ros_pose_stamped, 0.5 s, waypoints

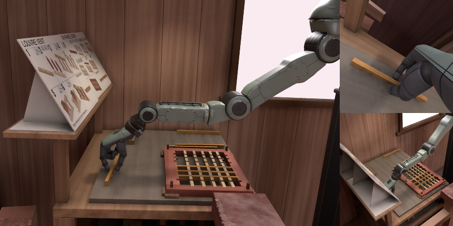R 882 44 45, 2 0 -100, 99 -17 3, 9, tips 20 36 149, 21 75 150, 8 53 90, -13 48 80. Base. Camera 764 1267 592, -8 -96 -26, -100 7 5
pose: {position: {x: 0.8819, y: 0.0445, z: 0.0450}, orientation: {x: 0.765, y: 0.644, z: 0.008, w: 0.010}}
gripper: {position: 0.0086}
thumb: {thumb_x: 0.0197, thumb_y: 0.0363, thumb_z: 0.1485}
index: {index_x: 0.0210, index_y: 0.0753, index_z: 0.1502}
middle: {middle_x: 0.0082, middle_y: 0.0527, middle_z: 0.0897}
ring: {ring_x: -0.0129, ring_y: 0.0481, ring_z: 0.0795}
base: {forward: 0.0000, left: 0.0000, turn_left: 0.000}

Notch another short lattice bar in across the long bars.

pose: {position: {x: 0.8824, y: 0.0448, z: 0.0406}, orientation: {x: 0.765, y: 0.644, z: 0.009, w: 0.010}}
gripper: {position: 0.0038}
thumb: {thumb_x: 0.0197, thumb_y: 0.0403, thumb_z: 0.1485}
index: {index_x: 0.0220, index_y: 0.0703, index_z: 0.1502}
ring: {ring_x: -0.0130, ring_y: 0.0481, ring_z: 0.0796}
base: {forward: 0.0001, left: 0.0000, turn_left: 0.000}
